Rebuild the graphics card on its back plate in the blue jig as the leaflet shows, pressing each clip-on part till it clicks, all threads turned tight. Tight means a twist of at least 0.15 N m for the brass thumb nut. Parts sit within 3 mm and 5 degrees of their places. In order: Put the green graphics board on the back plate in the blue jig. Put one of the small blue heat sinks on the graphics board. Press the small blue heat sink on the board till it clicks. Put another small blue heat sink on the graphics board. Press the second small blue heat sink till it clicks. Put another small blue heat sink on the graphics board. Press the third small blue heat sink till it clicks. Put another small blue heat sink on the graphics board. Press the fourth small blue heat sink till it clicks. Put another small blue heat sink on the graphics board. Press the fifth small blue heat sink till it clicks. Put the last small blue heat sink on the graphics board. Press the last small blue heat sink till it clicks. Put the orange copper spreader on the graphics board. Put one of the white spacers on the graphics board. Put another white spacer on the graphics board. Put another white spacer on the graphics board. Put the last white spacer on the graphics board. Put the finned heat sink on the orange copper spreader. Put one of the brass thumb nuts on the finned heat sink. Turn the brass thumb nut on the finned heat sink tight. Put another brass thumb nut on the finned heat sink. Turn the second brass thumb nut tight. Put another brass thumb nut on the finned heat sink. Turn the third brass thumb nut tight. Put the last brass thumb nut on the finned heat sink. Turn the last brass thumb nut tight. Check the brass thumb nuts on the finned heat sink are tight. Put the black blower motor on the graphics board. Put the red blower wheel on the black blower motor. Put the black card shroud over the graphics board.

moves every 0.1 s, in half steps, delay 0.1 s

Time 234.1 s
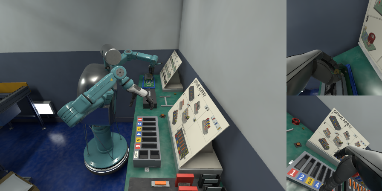C531 R492615412500600500598500482096t515488623i521606624m504606625e416599376 L517660636501600500530500405014t517468624i524440625m506440625e455603626

L501502502500584500500
L501502502500586500500i498510497
L501502502500586500500
L501502502500586500500e430516530
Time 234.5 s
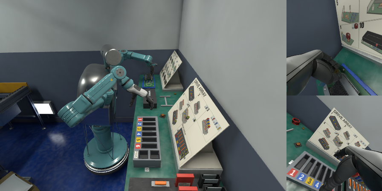C531 R492615412500600500598500482096t515488623i521606624m504606625e416599376 L517660636500600500471500404013t518467624i524440625m506440625e442603634

L501502502499586498500
L500502500499586498500t495479492i498511496
L502502499497584499500
L500502500498584501500
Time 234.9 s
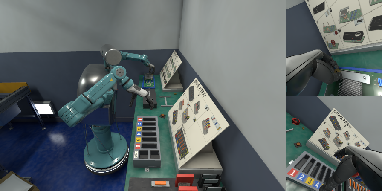C531 R492615412500600500598500482096t515488623i521606624m504606625e416599376 L517660636500600500422500438012t520467624i524440625m506440625e428608639

L501502502500586500500
L501502502499586498500
L501500502499570498500t494480492e495500503
L501500502499538498500
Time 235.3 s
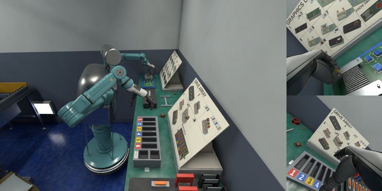C531 R492615412500600500598500482096t515488623i521606624m504606625e416599376 L517660636499600500400499492012t519467624i524440625m506439625e421611641

hold
Lt493479492i498510497
hold
Lt495483494i499508497m500507497
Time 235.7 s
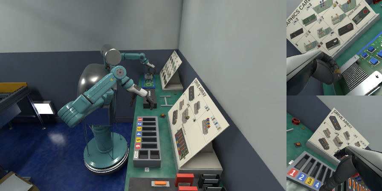C531 R492615412500600500598500482096t515488623i521606624m504606625e416599376 L517660636500600500400500502013t518467624i524440625m506439625e421611641

L502500499500498500500t500494498i500503499m500503499
L502498499500492500500t503500500i500500499m500499500
L500496500500464500500t503501500i500499500
L500494500501432502500t502501500i500498500m500498500
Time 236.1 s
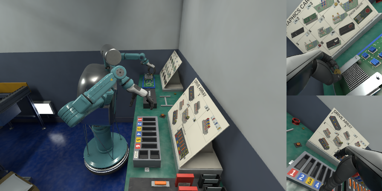C531 R492615412500600500598500482096t515488623i521606624m504606625e416599376 L517660636500600500400500497016t517469624i524439625m506439625e421611641

L502494499501410502500t502501500i500498500m500498500
L502494499500398500500t501502500i499497500m500497500
L500496500499388498500
L500500500500382500500i500499500m500499500
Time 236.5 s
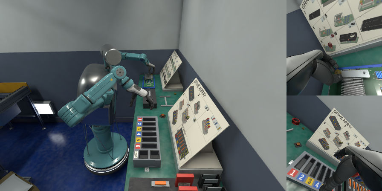C531 R492615412500600500598500482096t515488623i521606624m504606625e416599376 L517659636500600499430499429021t518471624i523435625m506435625e429608639

L503504501503394501500t499501500i500499500m500499500
L502504499503438501500t498501500
L499504498501478502500
hold
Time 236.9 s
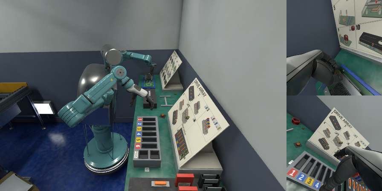C531 R492615412500600500598500482096t515488623i521606624m504606625e416599376 L518659636501600500471500404023t517472624i524434625m506435625e440605635

L498500501500500500500
hold
Lt499499500i500501500
L500504500t499495500i500505500m500504501
L500508500t499495500
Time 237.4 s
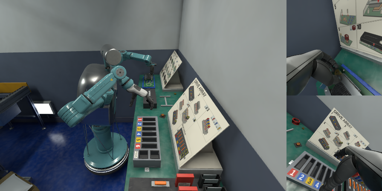C531 R492615412500600500598500482096t515488623i521606624m504606625e416599376 L517659636501600500472500404022t516472624i523435625m506435625e440605635

L500508500500506500500t499495500i500505500m500504500
L500506500500514500500t499501500i500505500m500499500
L500506500498532501500t500493498i500503499m500503499
L500506500498552501500t501484495i499506498m500506498
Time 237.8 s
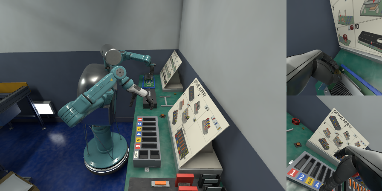C531 R492615412500600500598500482096t515488623i521606624m504606625e416599376 L517660636501600500465500406017t515471625i524439626m506439625e439606636

L500504500498566501500t502476491i498509496m500509496e447512519
L500504500500570500500
L500502500500570500500t500478492i498510496m500508497
L502502499499570498500t497479492i498511496
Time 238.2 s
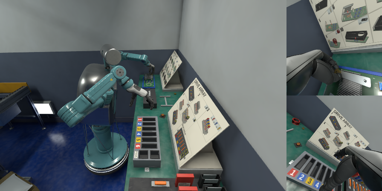C531 R492615412500600500598500482096t515488623i521606624m504606625e416599376 L517660636500600500428500431013t520467624i524438625m506441624e430608639

L504502498499570498500t495480493i498512496
L501502497500570500500
L501502497498570501500
L501502497498570501500t493479493
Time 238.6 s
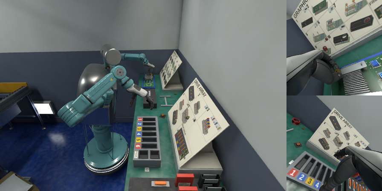C531 R492615412500600500598500482096t515488623i521606624m504606625e416599376 L517660636500600500402500479012t521467624i523438625m505442624e421612641

L501502497499552498500
hold
Lt490479492m501505498
L503502496498502501500
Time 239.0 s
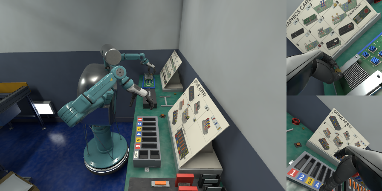C531 R492615412500600500598500482096t515488623i521606624m504606625e416599376 L517660636501600500400501502012t522467624i523438625m505443624e421613641

hold
Lt489479492
Lt494487496i499508498m500503499
L501500497t498497499i500502499m500501499
Lt500501500i500499500m500499500
L501500497t500501500i500498500m500498500
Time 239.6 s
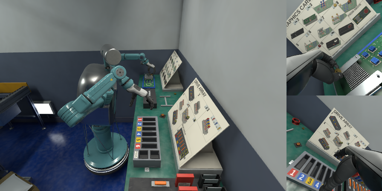C531 R492615412500600500598500482096t515488623i521606624m504606625e416599376 L517660636500600500400500502013t522468624i524438626m505442624e421613641

L501494497t499502500i500498500m500497500
L499478498t499502500i500497500m500497500
L500466496t498507500i500494500m500492500e502484499
L500470482501502502500t496506500m501491501
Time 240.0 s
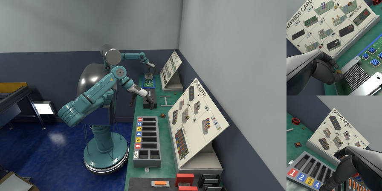C531 R492615412500600500598500482096t515488623i521606624m504606625e416599376 L517657636500600499400500503019t522471625i524435625m505439624e421612641

L499480462501504502500t495505500
L498492436500506500500t495502500
L497496411500508500500
L497500389500510500500
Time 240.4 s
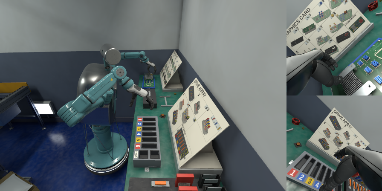C531 R492615412500600500598500482096t515488623i521606624m504606625e416599376 L517654626500600500400500506031t517476625i524430626m506431625e422610641

Re501500502 L496500376500512500500e529484494
L496500369498514501500e538480491
L496500369498514501500e547474487
L496502369498514501500e555472480
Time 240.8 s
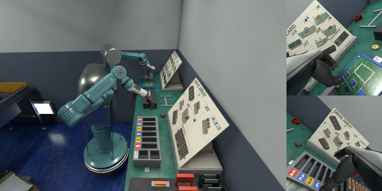C531 R492615412500600500598500482096t515488623i521606624m504606625e416599376 L516654600500600500401500515031t516477625i524430626m506430625e427607639

L496500371500514500500e564470476
L496500374500512500500e568472471
L497504382498512501500e569472464
L497512403497510499500
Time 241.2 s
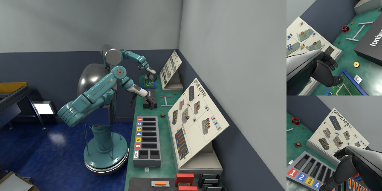C531 R492615412500600500598500482096t515488623i521606624m504606625e416599376 L515654574499600500403499523031t516477625i524430626m506430625e440601634

L497522429499508498500
L498534461
L501536484
L501522497
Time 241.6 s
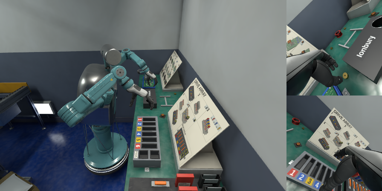C531 R492615412500600500598500482096t515488623i521606624m504606625e416599376 L515659561500600500404500528031t516477625i524430626m506430625e451599628

L500506500
hold
hold
L501512502
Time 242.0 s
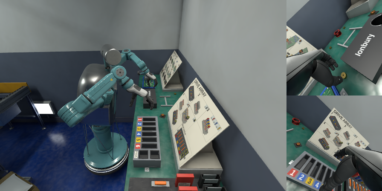C531 R492615412500600500598500482096t515488623i521606624m504606625e416599376 L515661561500600500404500528031t516477625i524430626m506430625e451601628

L500524500
L502538499
L502544499500502500500
L500542500
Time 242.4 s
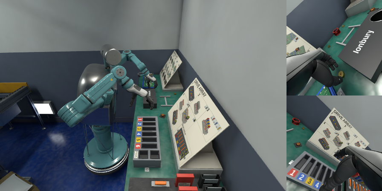C531 R492615412500600500598500482096t515488623i521606624m504606625e416599376 L515668560500600500404500529031t516477625i524430626m506430625e453604628

L500532500
L500516500e504502498
hold
L500502500
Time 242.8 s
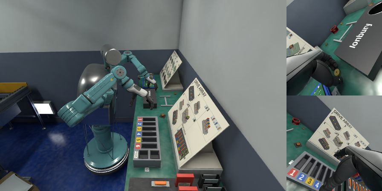C531 R492615412500600500598500482096t515488623i521606624m504606625e416599376 L515672560500600500404500529032t516477625i524430626m506430625e454606628

Lt499499500
hold
Lt499494500i500506500m500505500
hold
Lt500494500i500506500
L501502502500500500500t500492499i500506500m500505500
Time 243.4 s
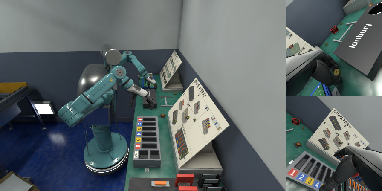C531 R492615412500600500598500482096t515488623i521606624m504606625e416599376 L515672560500600500404500529025t515475625i524436626m506435625e454606628

Lt500492499i500506500m500505500
Li500506500m500505500
Lt500499500i500502500m500505500
Lt500497499i500503499m500501500
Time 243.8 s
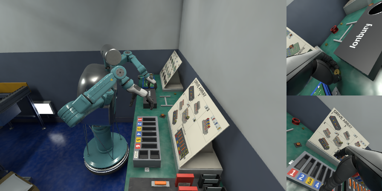C531 R492615412500600500598500482096t515488623i521606624m504606625e416599376 L515672561500600500404500529016t515471625i524440626m506439626e453606628

Lt501493498i499504498m500502499
Lt501491497i499505498
Lt501491498m500503499
Lm500503499
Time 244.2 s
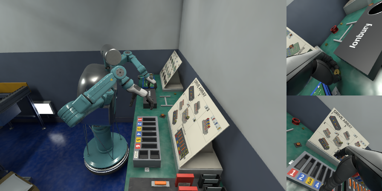C531 R492615412500600500598500482096t515488623i521606624m504606625e416599376 L515672561500600500404500529015t515470624i524440626m506439625e453606628

Li499505499
hold
L500492500
L500478500
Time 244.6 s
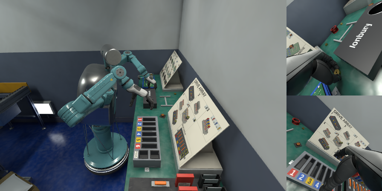C531 R492615412500600500598500482096t515488623i521606624m504606625e416599376 L515672561500600500404500529015t515470624i524440626m506440625e453606628

L502452499
L501426502500498500500
L498418517500488500500
L492430545500474500500e464470514
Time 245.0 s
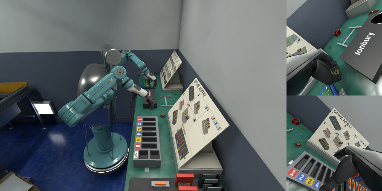C531 R492615412500600500598500482096t515488623i521606624m504606625e416599376 L515660561500600500404500527015t515469624i524440626m506440626e452602628

L486454573501458502500e450480521
L482478595500444500500e446498526
L480496605500438500500e448512525
L481500611500434500500e448516525
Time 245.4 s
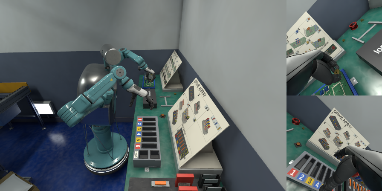C531 R492615412500600500598500482096t515488623i521606624m504606625e416599376 L512652577500600499400500495015t515469624i524440626m506440626e442598633

L479500612501434502500e457516518
L479500612501432502500e461516516
L479500612503432501500e464514514
L479502612503432501500e472514510
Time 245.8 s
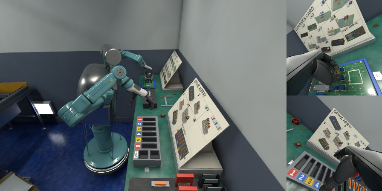C531 R492615412500600500598500482096t515488623i521606624m504606625e416599376 L508652600500600498414499450015t515469624i524440626m506440626e432602637

L482502613503432501500e475510508
L482500613502434499500
L481500607502438499500
L482502592501444502500
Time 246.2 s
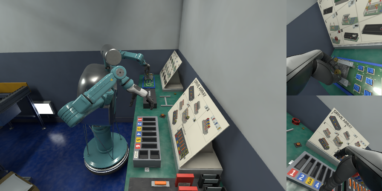C531 R492615412500600500598500482096t515488623i521606624m504606625e416599376 L503652626501600499451499413015t515469624i524440626m506440626e425606639

L487510570501456502500
L493522542503474501500
L498524522503488501500
L499514507
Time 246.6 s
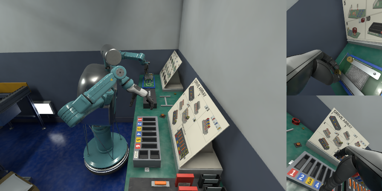C531 R492615412500600500598500482096t515488623i521606624m504606625e416599376 L501656636500600499471499404015t515469624i524440626m506440626e425607640

hold
hold
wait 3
L502498499
hold
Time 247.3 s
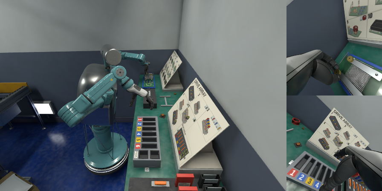C531 R492615412500600500598500482096t515488623i521606624m504606625e416599376 L501656636500600500471500404015t515469624i524440626m506440626e425607640

hold
hold
L498506501
L496514502
L496516502
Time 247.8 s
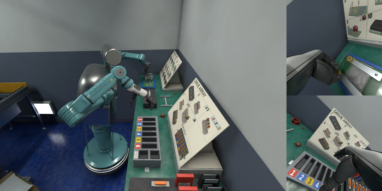C531 R492615412500600500598500482096t515488623i521606624m504606625e416599376 L501657636500600500471500404015t515469624i524440626m506440626e425607640

L500514500t502492498m500504498
hold
hold
L500500500
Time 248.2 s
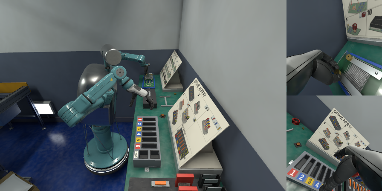C531 R492615412500600500598500482096t515488623i521606624m504606625e416599376 L501659636500600500471500404015t516470625i524440626m507440625e425608640

hold
hold
L499502498500548500500t501489497i499507498m499505498
L499504498500598500500t501486496i499508497m499506497
L499502498499618498500
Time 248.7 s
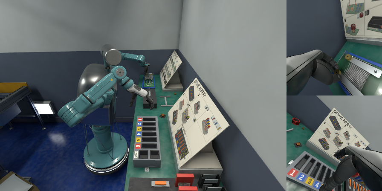C531 R492615412500600500598500482096t515488623i521606624m504606625e416599376 L501659636499600499460499408015t515469624i524440626m506440625e422610640

L499502498499616498500i498508497
L499500498499610498500
L499500498499604498500
L499502498500600500500
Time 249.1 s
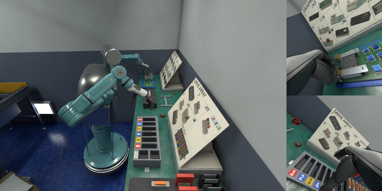C531 R492615412500600500598500482096t515488623i521606624m504606625e416599376 L501659636500600500403499476014t515469624i524440626m506440625e405618641

L497500499500598500500
L498500501500600500500
L498500501500604500500e560472503
L500500500500610500500
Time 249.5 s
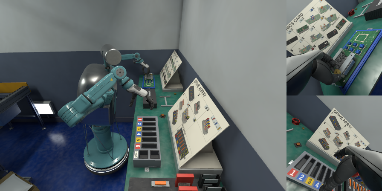C531 R492615412500600500598500482096t515488623i521606624m504606625e416599376 L500659636499600500407499537014t515469624i524440626m506440625e409617642

L500500500499586498500
L502500499499542498500
hold
hold
